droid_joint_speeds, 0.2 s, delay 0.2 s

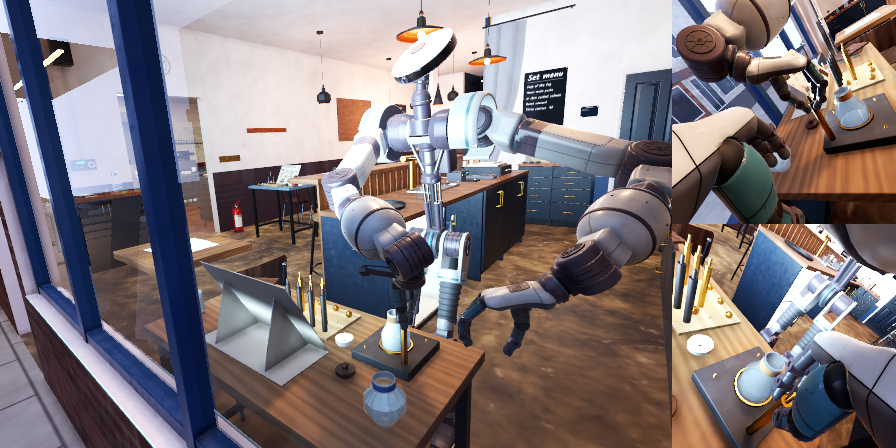R joints 78 -13 -91 48 95 -111 -141, 568 219 880, -4 -2 -100, -90 -43 5, 5, tips 21 44 153, 34 71 155, 8 69 153. L joints 31 74 -43 94 128 -44 -78, 569 432 892, 13 -23 -96, -47 84 -26, 68, tips 21 -14 153, 34 -102 155, 9 -102 154. Torso joints 554. Base. Camera 1310 658 1338, -73 -65 -22, -65 76 -6

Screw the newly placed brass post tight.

[-0.22, 0.58, 0.40, 0.68, 0.15, 1.02, 1.87, 1.00, 0.000, 0.000, 0.000, 0.000, 0.000, 0.000, 0.001, 0.006, 0.006, -0.02, 0.00, 0.02, -0.02, 0.04, -0.01, -0.04, 0.43, 0.000, 0.000, 0.000, 0.000, 0.000, 0.000, 0.000, 0.000, 0.000, -0.001, 0.000, 0.000, 0.00]
